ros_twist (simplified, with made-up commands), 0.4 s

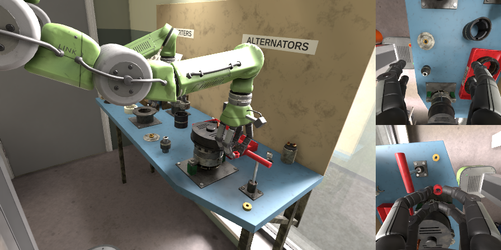R 497 -232 163, 0 0 -100, -100 4 0, 15, tips 18 -15 146, 18 15 146, -18 6 143, -18 -6 143. L 506 161 195, 0 0 -100, 100 0 0, 126, tips 19 74 147, 18 -73 147, -18 -73 147, -18 74 147. Base. Camera 64 -592 500, 54 73 -43, 82 -58 4

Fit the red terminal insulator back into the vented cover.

right_twist: {linear: {x: 0.105, y: 0.186, z: 0.093}, angular: {x: 0.02, y: -0.01, z: -1.37}}
right_gripper: {position: 0.000}
right_thumb: {thumb_x: 0.000, thumb_y: 0.003, thumb_z: -0.002}
right_index: {index_x: 0.000, index_y: -0.005, index_z: -0.003}
right_middle: {middle_x: 0.000, middle_y: -0.004, middle_z: -0.003}
right_ring: {ring_x: 0.000, ring_y: 0.004, ring_z: -0.003}
left_twist: {linear: {x: 0.000, y: 0.000, z: 0.000}, angular: {x: 0.00, y: 0.00, z: 0.00}}
left_gripper: {position: 0.126}
left_thumb: {thumb_x: 0.000, thumb_y: 0.000, thumb_z: 0.000}
left_index: {index_x: 0.000, index_y: 0.000, index_z: 0.000}
left_middle: {middle_x: 0.000, middle_y: 0.000, middle_z: 0.000}
left_ring: {ring_x: 0.000, ring_y: 0.000, ring_z: 0.000}
cmd_vel: {linear: {x: 0.000, y: 0.000}, angular: {z: 0.000}}
